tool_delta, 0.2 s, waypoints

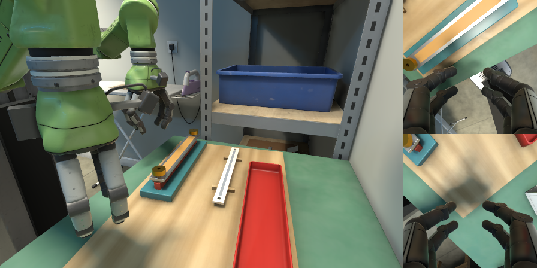R -132 184 224, 0 100 0, 56 0 -83, 41, tips 18 -29 147, 18 29 147, -18 28 147, -18 -29 147. L -134 186 540, 0 100 0, -78 0 -62, 41, tips 18 29 147, 18 -29 147, -18 -29 147, -18 29 147. Base. Camera 297, 0 37 93, 100 1 0

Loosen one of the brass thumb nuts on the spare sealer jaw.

R570463507500500477499t500500500i500500500m500500500r500500500 L507440507500500490499t500500500i500500500m500500500r500500500 B500500500
